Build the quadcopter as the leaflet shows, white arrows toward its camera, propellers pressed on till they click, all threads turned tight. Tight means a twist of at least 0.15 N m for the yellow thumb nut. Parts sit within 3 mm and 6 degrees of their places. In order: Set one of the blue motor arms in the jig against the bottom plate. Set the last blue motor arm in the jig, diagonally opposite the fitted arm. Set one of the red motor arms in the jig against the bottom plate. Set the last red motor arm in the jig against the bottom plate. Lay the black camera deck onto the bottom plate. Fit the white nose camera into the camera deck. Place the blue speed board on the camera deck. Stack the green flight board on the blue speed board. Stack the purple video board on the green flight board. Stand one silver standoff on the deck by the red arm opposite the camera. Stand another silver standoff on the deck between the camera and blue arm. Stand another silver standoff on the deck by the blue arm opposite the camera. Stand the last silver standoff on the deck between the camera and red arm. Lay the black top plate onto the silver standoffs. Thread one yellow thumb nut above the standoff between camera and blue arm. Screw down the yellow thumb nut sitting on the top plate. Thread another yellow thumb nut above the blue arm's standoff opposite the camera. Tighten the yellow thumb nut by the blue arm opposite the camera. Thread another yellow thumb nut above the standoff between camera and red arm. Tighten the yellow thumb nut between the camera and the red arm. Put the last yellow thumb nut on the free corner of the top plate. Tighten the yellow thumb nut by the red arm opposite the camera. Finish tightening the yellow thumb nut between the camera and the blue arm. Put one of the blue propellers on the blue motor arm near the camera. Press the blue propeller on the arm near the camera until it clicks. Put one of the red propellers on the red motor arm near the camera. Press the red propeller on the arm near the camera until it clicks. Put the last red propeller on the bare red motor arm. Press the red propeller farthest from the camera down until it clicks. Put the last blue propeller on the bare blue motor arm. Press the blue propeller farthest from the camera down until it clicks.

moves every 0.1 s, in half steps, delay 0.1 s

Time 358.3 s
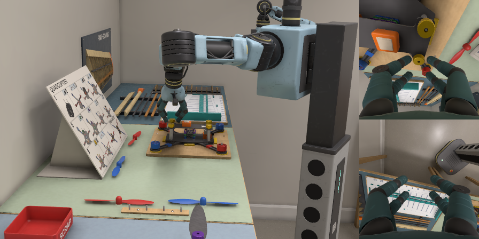C515 R589568773500600500521500402042t519471631i519529631m481529631r481471631e657545757 L491610657489594533405500469027t518522631i519478631m481479631r481522631e496539566

L492498494503396503500
L496498496503442500500
hold
hold
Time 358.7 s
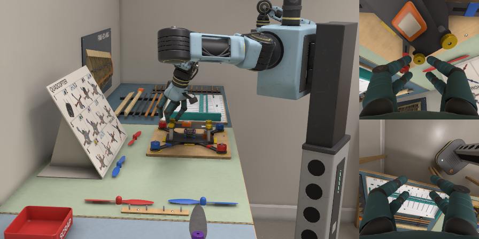C515 R589569774500600500522500402042t519471631i519529631m481529631r481471631e657545757 L489610656473593523436500423027t518522631i519478631m481479631r481522631e494538570

L500500497500498500500
hold
hold
hold
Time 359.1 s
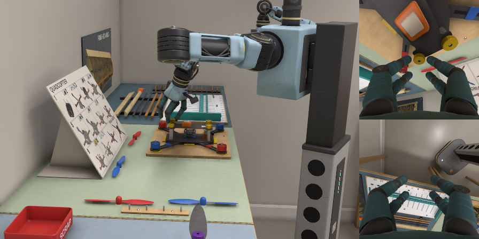C515 R589568773500600500521500402042t519471631i519529631m481529631r481471631e657545757 L489610656473593523437501422027t518522631i519478631m481479631r481522631e494538571

L501498499500504500500t500496500i500506500m500505500r500494500
L501498499500512500500
L503498500500526500500t500496500m500505500
L504498502501542501500t500496500i500504500m500504500r500496500
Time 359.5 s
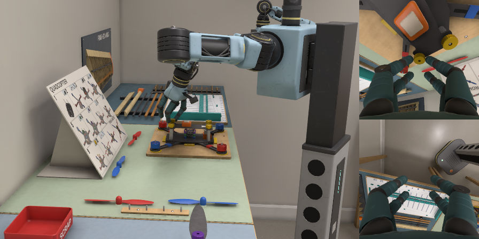C515 R589569773500600500522500402042t519471631i519529631m481529631r481471631e657545757 L489610656474594524433500426020t518518631i519482631m481483631r481517631e494538570

L507500502500570500500t500499500i500504499m500503499r500496499
L510500502500594500500t500494498i500511496m500510497r500490496
L513500502500620500500t500489496i500518492m500516493r500484493e516502471
L514500500501636501500t500488495i500520491m500516493r500484492e510498482
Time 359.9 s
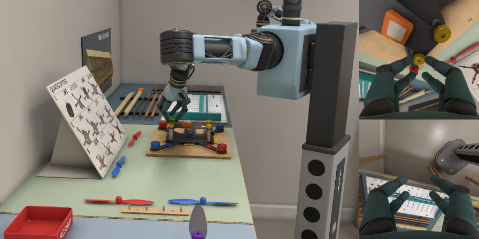C515 R589569773500600500521500402042t519471631i519529631m481529631r481471631e657545757 L491610657488594533406500466016t518517631i519484631m481491629r481508628e497539565

L514498498503646500500t500487495i500521491m500513494r500487494
L516498496503650500500m500509496
L513498493501652499500
L513498490501654499500
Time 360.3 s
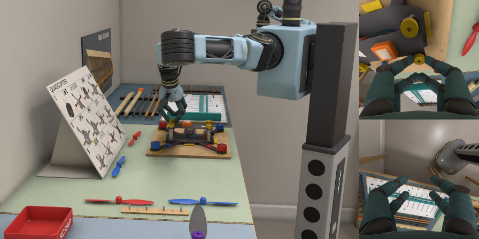C515 R590568773500600500521500402042t519471631i519529631m481529631r481471631e657546757 L494610657517594531412500547015t518516630i519484631m481494628r481505627e496539567

L510498488501654499500e468496568
L509498486501654499500e470492573
L505498485501652499500
L502498484500652500500
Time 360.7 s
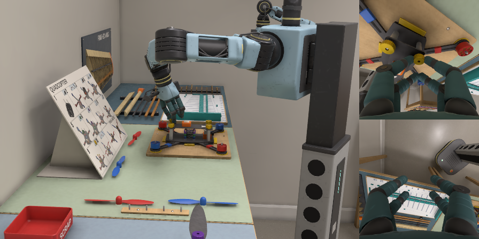C515 R589569773500600500522500402042t519471631i519529631m481529631r481471631e657546757 L496610654535593507479500598015t518516630i519484631m481494628r481505627e491538578

L499498484500652500500
L496498484500654500500e484496576
L492498486500654500500e489488568
L489498488500652500500
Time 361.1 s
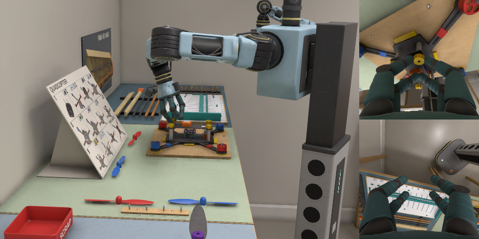C515 R589568773500600500522500402042t519471631i519529631m481529631r481471631e657545757 L495610651529593478561500579015t518516630i519484631m481494628r481505627e488538590

L486498491500652500500
L486498494499652501500
L483498497500652503500e501484527
L484498501500654503500e501482510
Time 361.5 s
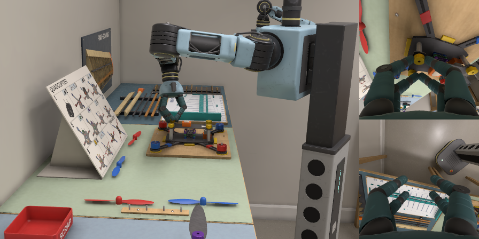C515 R589568773500600500522500402042t519471631i519529631m481529631r481471631e657546757 L492610650502593464600500504015t518516630i519484631m481494628r481505627e488536596

L484496504500654500500e503480494
L487498507500652500500e504484477
L488498508500652500500e507484466
L491498511500652500500
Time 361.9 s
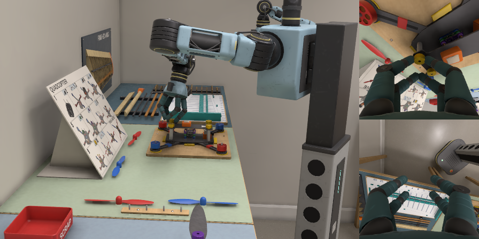C515 R589569773500600500522500402042t519471631i519529631m481529631r481471631e657546757 L489610651474594476567500426015t518516630i519485631m481494628r481505627e488533594

L495498513500652500500
L498498513500642500500
L500496508500602500500
L501498504501556501500
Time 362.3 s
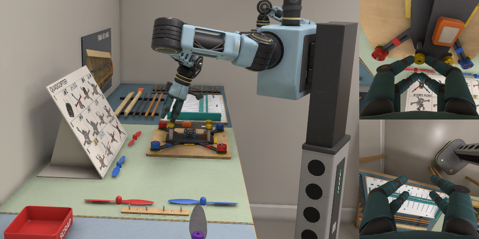C515 R589568773500600500521500402042t519471631i519529631m481529631r481471631e657545757 L488610654465594502494500400015t519516630i519485631m481494628r481505627e490532583

hold
L500498500500506500500
hold
hold
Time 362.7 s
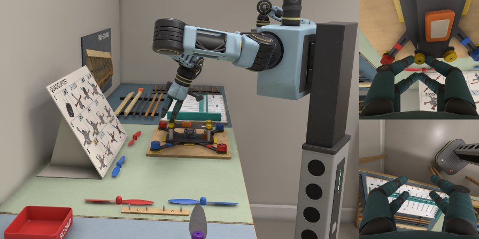C515 R589568773500600500522500402042t519471631i519529631m481529631r481471631e657545757 L488610654465593506484500401015t519517630i519485631m481494628r481505627e491533581

hold
L501498499500494500500t500494498i500511496m500505498r500495498
L500498497500488500500t499500500i500501500m500499500r500499500
L502498496500474500500t500502500i500498500m500498500r500502500
L502498493500458500500t500504500i500496500m500496500r500504500
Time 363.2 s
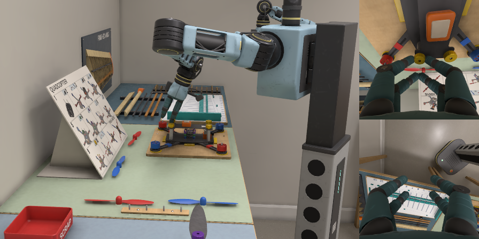C515 R589568773500600500522500402042t519471631i519529631m481529631r481471631e657545757 L488610654465593504488500401018t518518631i519484631m481492628r481506628e490532582

L502498490500430500500t500504500i500495500m500496500r500505500
L502500487500406500500e490498553
L506500486500380500500t500501500i500497500m500492502r500509502e490500562
L509500486500364500500m500491502r500510502
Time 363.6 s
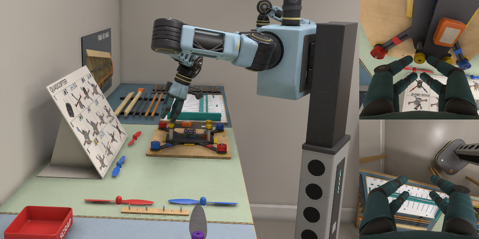C515 R589568773500600500521500402042t519471631i519529631m481529631r481471631e657545757 L488610653466594490529500404026t518522631i519479632m481488628r481510628e489532590

L512498486499354501500m500492502r500509502
L513498488499350501500m500494502r500507502
L516500491499350501500
L516500493500350500500e498512507
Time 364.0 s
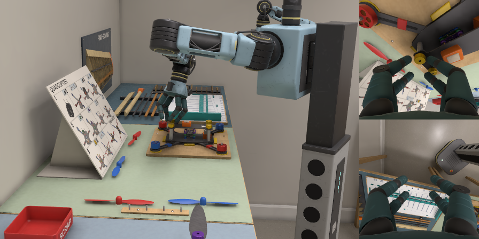C515 R589569774500600500522500402042t519471631i519529631m481529631r481471631e657545757 L490610650485593468590500457027t518522631i519478631m481480631r481520630e488535596

L517500498500350500500
L517498501500350500500m500499500
L515498505499348501500
L513500507499348501500
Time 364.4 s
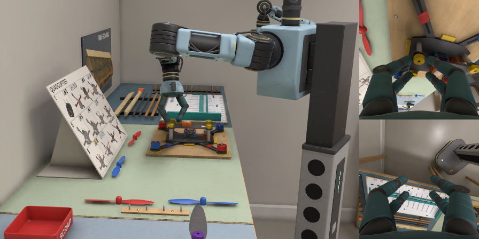C515 R589569774500600500521500402042t519471631i519529631m481529631r481471631e657546757 L494610650515593468591500541027t518522631i519478631m481479631r481521631e488537594

L508500509499348501500e507508444
L507500510500350500500e512504434
L505498511500350500500e516502427
L502498511500350500500e521502426
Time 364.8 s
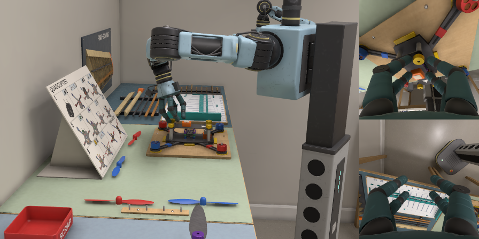C515 R589569773500600500522500402042t519471631i519529631m481529631r481471631e657545757 L496610653534593490527500596027t518522631i519478631m481478631r481521631e489538584

L498498513500350500500
L495500513500348500500
L493500510500348500500
L490498510501348499500
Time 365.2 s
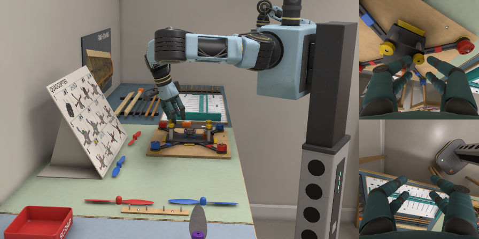C515 R589569773500600500522500402042t519471631i519529631m481529631r481471631e657545757 L495610656529594519444500583027t518522631i519478631m481478631r481521631e494539571

L489498505501350499500e527498450
L487498504501350499500e518496469
L487498501501348501500e507494487
L487498498501348501500e495494510
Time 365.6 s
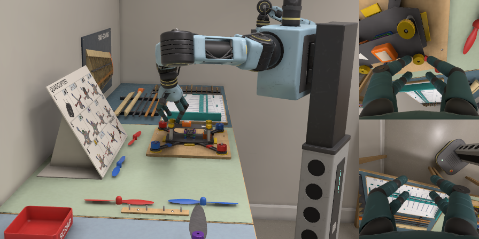C515 R589568773500600500521500402042t519471631i519529631m481529631r481471631e657545757 L492610657504594535401500511027t518522631i519478631m481478631r481521631e497539564

L487498495501348501500e484490529
L487498493503356500500
L492498494503396500500
L496498496503442500500
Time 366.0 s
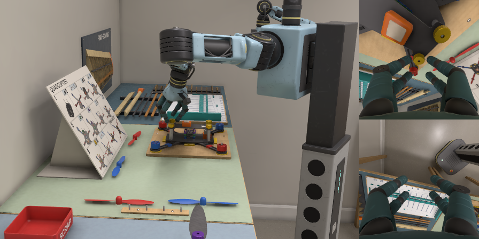C515 R589569773500600500522500402042t519471631i519529631m481529631r481471631e657545757 L490610656477594526425500434027t518522631i519478631m481478631r481521631e494538570

hold
hold
hold
hold
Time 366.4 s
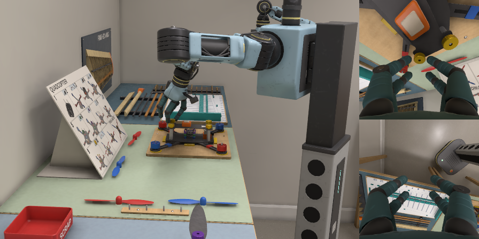C515 R589568773500600500522500402042t519471631i519529631m481529631r481471631e657545757 L489610656473593523437500422027t518522631i519478631m481478631r481521631e494538571

L501500499499504501500t500496500i500506499m500505500r500495500
L501500499499510501500
L503500500500526500500t500496500i500506500m500505500
L503498500500542500500t500496500i500504500m500505500r500496500
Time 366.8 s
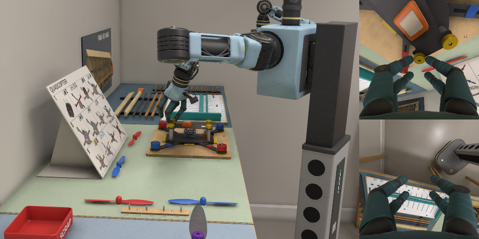C515 R589569773500600500522500402042t519471631i519529631m481529631r481471631e657545757 L489610656474593524431500428019t518518631i519483631m481483631r481517631e494538570

L507498502500570500500t500499500i500502499m500503499r500498499
L510500502500594500500t500495498i500510496m500509497r500491497e518502464
L513500502500620500500t500491496i500516493m500514494r500486494e516502471
L514500500501636499500t500489496i500519492m500516493r500484493e510500482
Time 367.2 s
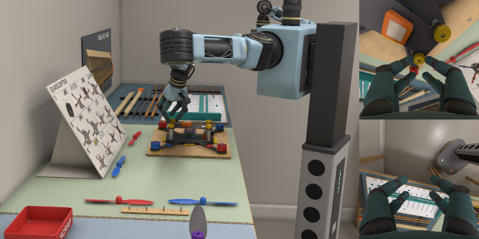C515 R590569773500600500521500402042t519471631i519529631m481529631r481471631e657546757 L491610657488594533406500466016t518517630i519484631m481490629r481510629e497538565

L514498498503646500500t500490496i500519492
L516498496503650500500t500488496i500520492m500509496r500491496
L513498493503652500500
L513498490501654499500t500489496
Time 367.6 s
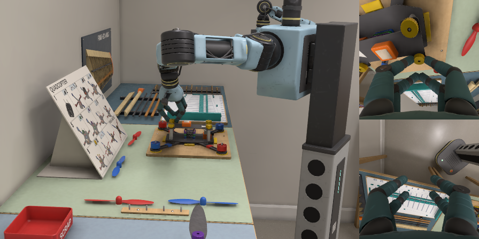C515 R590568773500600500521500402042t519471631i519529631m481529631r481471631e657546757 L494610657520594529417500556015t518516630i519484631m481494627r481506627e496539567

L510498488501654499500e468494568
L509498486501654499500
L505498485501652499500
L503498483501652499500
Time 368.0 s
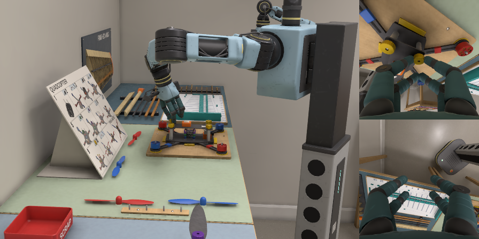C515 R589568773500600500522500402042t519471631i519529631m481529631r481471631e657545757 L496610654535593508479500598015t518516630i519484631m481494627r481506627e491538578

L498498483500652500500e479494580
L496498484500654500500e484492579
L492498486500654500500e489486570
L489498488500652500500
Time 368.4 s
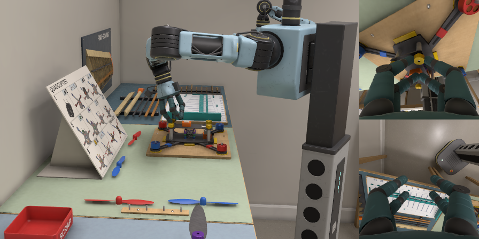C515 R589569773500600500522500402042t519471631i519529631m481529631r481471631e657545757 L495610651529593478561499579015t518516630i519484631m481494627r481506627e488537590

L488498490500652500500
L485498492500652503500
L485498495501652501500
L484498501501652501500e501482507
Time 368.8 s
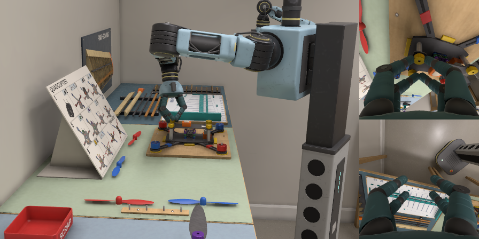C515 R589569773500600500521500402042t519471631i519529631m481529631r481471631e657546757 L492610650502593464600500504015t518516630i519484631m481494627r481506627e488536596

L484498504500652500500e503480497
L487498507499652501500e503480483
L488498508499652501500e505484465
L491498511500652500500e509490451
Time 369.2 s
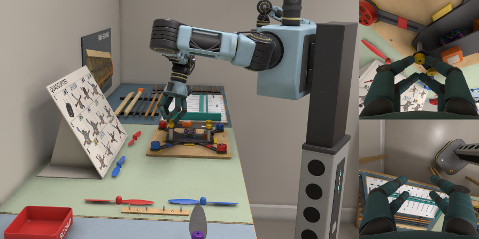C515 R590569773500600500522500402042t519471631i519529631m481529631r481471631e657545757 L489610651473593476567500426015t518517630i519485631m481494627r481506627e488533594

L495498513500650500500e512492437
L498498513500642500500e515496428
L500498508500602500500
L500498503500556500500
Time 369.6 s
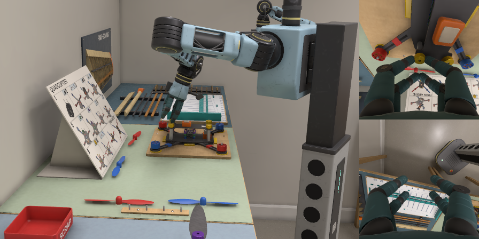C515 R590568773500600500522500402042t519471631i519529631m481529631r481471631e657545757 L488610654464593502494500400015t519517630i519485631m481494627r481506627e490532583

L500498500
hold
hold
L500498497500500500500
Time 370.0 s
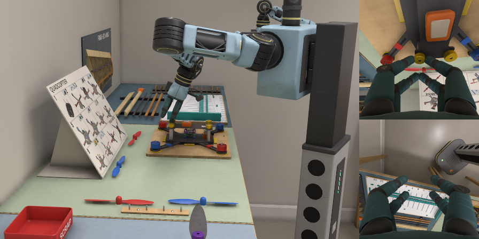C515 R589569773500600500522500402042t519471631i519529631m481529631r481471631e657545757 L488610654464593506484500401015t519517630i519485631m481494627r481506627e491532582

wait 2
L500498497500496500500t500494498i500510496m500504498r500496498
L500498497500488500500t500501500i500501500m500501500r500501500
L500498494500474500500t500502500i500498500m500498500r500502500
L500498492500456500500t500504500i500496500m500496500r500504500
L502500490500430500500t500504500i500496500m500496500
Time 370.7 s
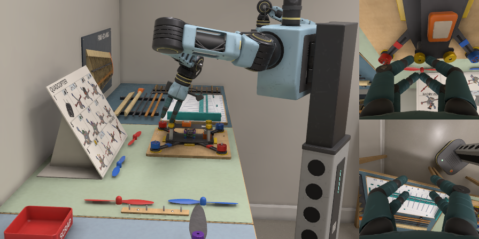C515 R589569773500600500522500402042t519471631i519529631m481529631r481471631e657545757 L488610654464593501497500400020t519519630i519482631m481492628r481508627e490532584

L503500489500406500500t500503500r500503500
L506500486500382500500t500499500i500497499m500493501r500506501
L509498486500364500500t500499500i500498499m500491502r500508502e491506558
L512500486500354500500t500500501i500498500m500491503r500509503e494506552
